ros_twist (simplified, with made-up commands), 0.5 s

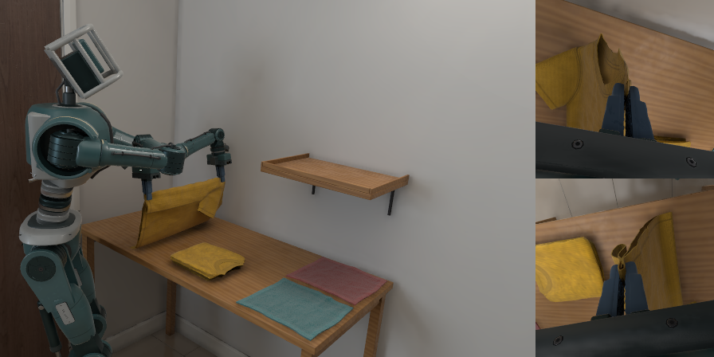R 284 120 232, 9 -13 -99, -62 77 -16, 4. L 620 395 231, 16 -8 -98, 62 -76 17, 4. Base. Camera 236 -1571 754, 29 93 -24, 96 -27 8

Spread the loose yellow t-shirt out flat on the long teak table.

right_twist: {linear: {x: 0.000, y: 0.000, z: 0.012}, angular: {x: 0.00, y: 0.00, z: 0.00}}
right_gripper: {position: 0.002}
left_twist: {linear: {x: 0.000, y: 0.000, z: 0.011}, angular: {x: 0.00, y: 0.00, z: 0.00}}
left_gripper: {position: 0.002}
cmd_vel: {linear: {x: 0.000, y: 0.000}, angular: {z: 0.000}}
